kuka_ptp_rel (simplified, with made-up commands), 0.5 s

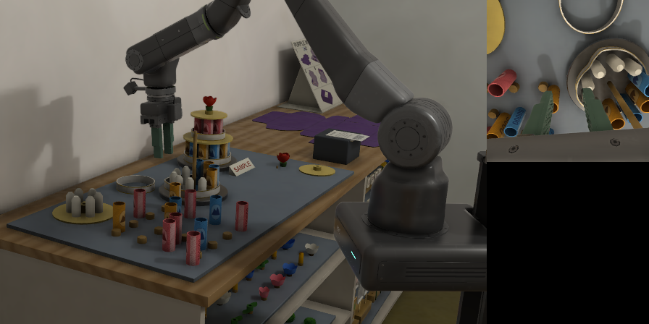R joints 32 54 65 0 65 -1, 532 -369 134, -7 4 -100, -51 -86 0, 35. Torso joints 474. Base. Camera 524 1281 595, -11 -95 -28, -99 9 5

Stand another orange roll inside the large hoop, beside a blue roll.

PTP_REL {A1 -4.61, A2 -1.80, A3 11.18, A4 -3.79, A5 -7.16, A6 -20.68}
